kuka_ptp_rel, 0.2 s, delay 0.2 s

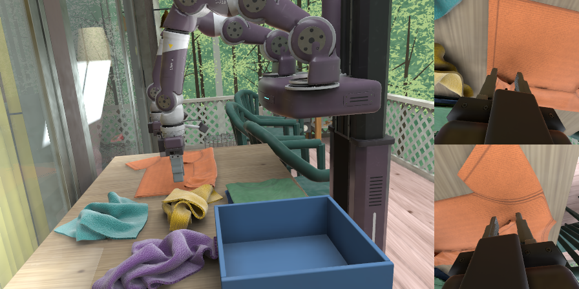R joints 1 68 -9 100 0 22 -1, 493 -193 41, -1 0 -100, 0 -100 0, 39. L joints -17 51 16 99 0 15 18, 423 76 41, -1 1 -100, 0 -100 -1, 41. Torso joints 765. Base. Camera 330 1014 373, -3 -97 -26, -100 5 -8

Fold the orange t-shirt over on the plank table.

R: PTP_REL {A1 -0.04, A2 -2.94, A3 -0.52, A4 1.16, A5 0.00, A6 2.27, A7 0.04}
L: PTP_REL {A1 0.45, A2 -2.72, A3 -0.96, A4 0.94, A5 0.01, A6 2.71, A7 -0.46}
